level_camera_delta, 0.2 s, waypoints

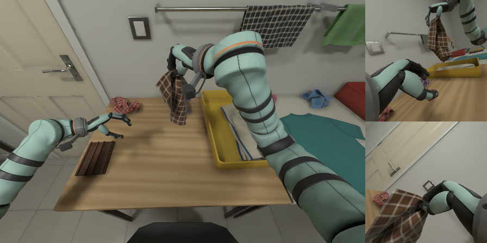R -25 187 357, -34 82 47, -47 -57 67, 0, tips 14 35 103, 17 47 105, 5 44 104. L -214 384 304, 71 70 1, -50 51 -69, 40, tips 13 -13 105, 18 -66 105, 4 -65 106. Base. Head 0 40. Camera 559, 0 74 67, 100 0 0

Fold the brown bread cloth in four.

R491497498500509500501t504530483i499478489m499491495 L507487503496489472498t500499500i500501500m500500500 B500500500 E500502
